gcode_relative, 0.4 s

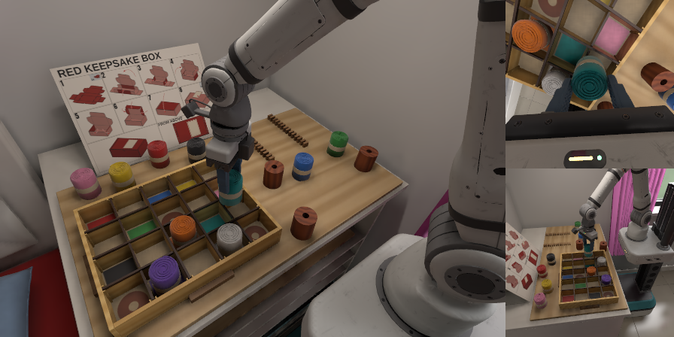R 442 177 163, 0 -1 -100, 56 -83 1, 52. Base. Camera 75 399 593, 58 -44 -68, -57 -82 5

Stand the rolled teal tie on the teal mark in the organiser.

G91 G1 X-2.9 Y42.3 Z-12.7 A0.3 B0.4 C3.3 S41.9
